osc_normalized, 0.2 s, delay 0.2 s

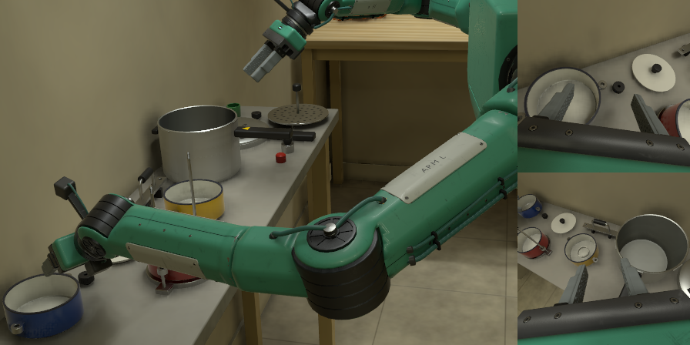R 577 -295 257, 69 32 -65, 42 -91 0, 49. L 817 225 96, 57 -57 -59, -70 -71 1, 85. Base. Camera 327 1273 704, 15 -91 -39, -99 -13 -7

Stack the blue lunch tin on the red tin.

[0.000, 0.000, 0.000, 0.000, 0.000, 0.000, 0.11, 0.026, -0.020, -0.109, -0.003, 0.002, 0.004, 0.45, 0.000, 0.000, 0.000]
